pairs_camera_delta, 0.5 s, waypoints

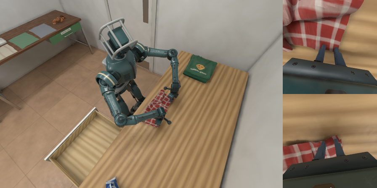R 155 254 1126, 4 57 82, -43 75 -50, 28. L 299 53 1262, 4 58 82, 65 -64 42, 28. Base. Camera 1902, -4 -57 -82

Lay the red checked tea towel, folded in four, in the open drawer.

R: position x=+1 y=+8 z=+11 rotation rx=+0.0 ry=+0.2 rz=-0.1 | L: position x=+0 y=+7 z=+10 rotation rx=-0.1 ry=+0.5 rz=+0.5 | base forward=+0 left=+0 turn_left=+0.0
